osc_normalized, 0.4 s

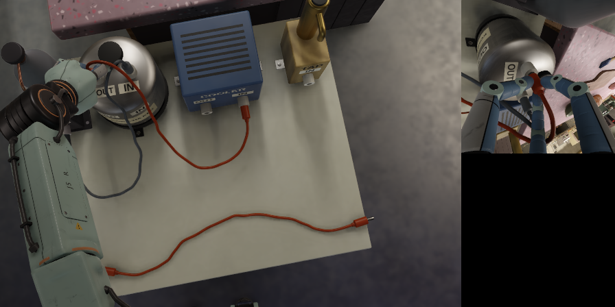R 727 107 226, 51 -13 -85, 83 -21 52, 13, tips 0 -16 145, 12 6 145, -13 7 146. Base. Camera 419 -118 1096, 12 -2 -99, -17 -99 0

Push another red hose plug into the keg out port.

[0.005, 0.008, -0.061, -0.053, 0.032, -0.001, 0.85, 0.000, 0.028, -0.022, -0.029, -0.021, -0.031, 0.029, -0.014, -0.034, 0.000, 0.000, 0.000]
